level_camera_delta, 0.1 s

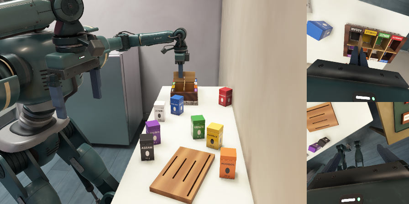R -178 227 559, 0 100 0, -45 0 -89, 110. L 122 412 1331, 0 100 -1, 18 1 98, 3. Base. Camera 557, -2 39 92, 100 5 0

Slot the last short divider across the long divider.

R500499500 L502508512501496500497 B500500500
